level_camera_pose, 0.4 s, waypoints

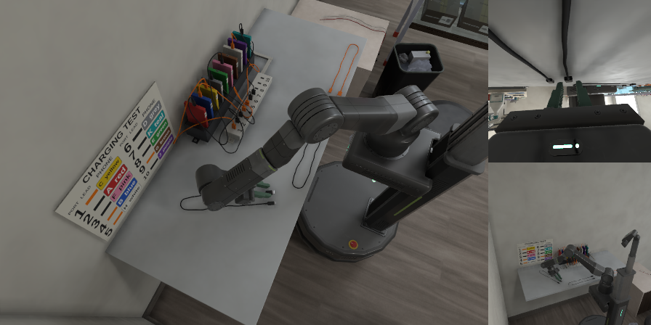R 77 967 388, 81 58 8, -9 0 100, 25. Base. Camera 991, 0 89 46, 100 0 0
R519742347581558508491500600025 B500500500

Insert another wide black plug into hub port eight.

R520744348581559508491500600025
